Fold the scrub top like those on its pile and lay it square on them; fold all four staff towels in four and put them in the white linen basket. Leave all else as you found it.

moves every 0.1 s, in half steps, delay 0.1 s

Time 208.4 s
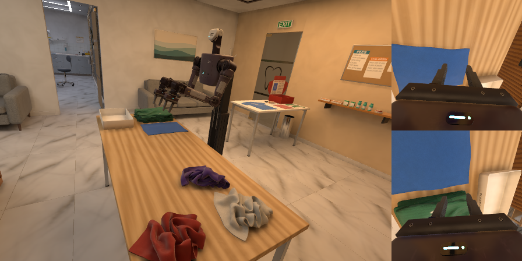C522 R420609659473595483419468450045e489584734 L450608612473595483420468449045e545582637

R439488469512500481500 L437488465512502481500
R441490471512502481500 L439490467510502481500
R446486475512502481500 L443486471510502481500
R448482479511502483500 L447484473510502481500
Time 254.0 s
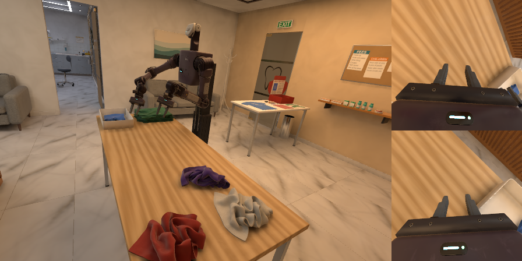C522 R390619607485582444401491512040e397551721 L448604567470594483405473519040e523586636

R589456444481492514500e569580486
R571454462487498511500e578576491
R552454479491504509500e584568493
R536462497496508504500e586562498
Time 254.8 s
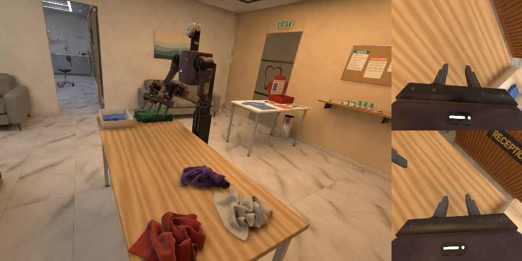C522 R414603596475573436403480515040e432581718 L448604567470594483405473519040e523586636

R498512564517514490500e587522506
R500520570519512486500e581516507
R502524572519510484500e573508506
R504526572519508484500e567504506
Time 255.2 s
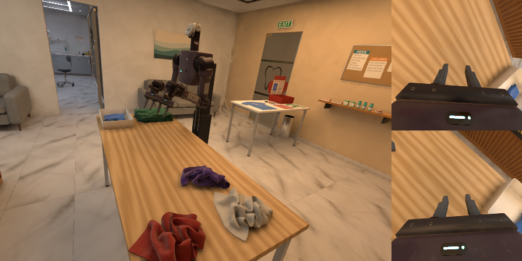C522 R414607611477584450403488523040e456587720 L448604567470594483405473519040e523586636

R508526568517506484500e559502505
R511526561515506487500e551500506
R513522555513504487500e541498504
R512516547511504489500e532496501
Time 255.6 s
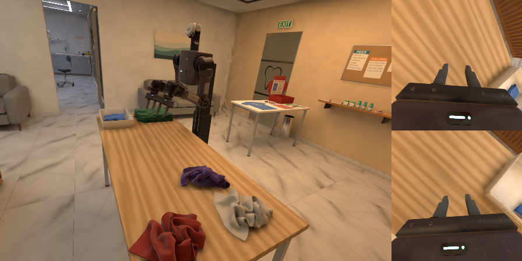C522 R416613625485591462404496526040e469587722 L448604567470594483405473519040e523586636

R511512535509502491500e522496500
R506508524506502495500
R505504512
R500500504502500500500
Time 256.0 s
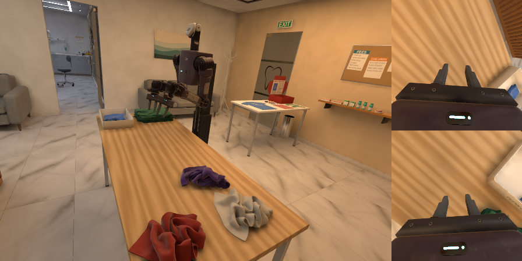C522 R418615631490594467404500528040e472586723 L448604567470594483405473519040e523586636

hold
hold
hold
hold
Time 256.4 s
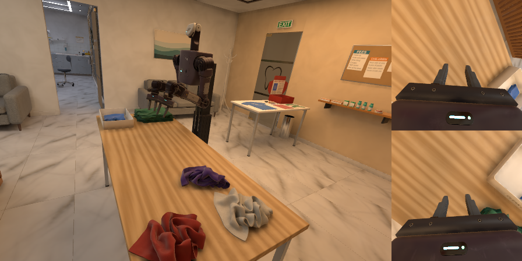C522 R418615632490594468404500528040e472586723 L448604567470594483405473519040e523586636

hold
R500500504
R501500506
hold
R500498502
hold
L498498502
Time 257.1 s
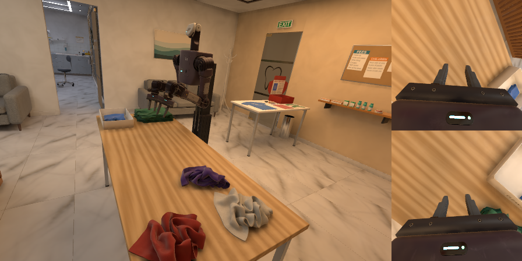C522 R418615632490594468404500528040e472586723 L448604567470594483405473519040e523586636

L470502505504490498500
L438506507508480495500
L424508507509476493500
L422508507509474493500
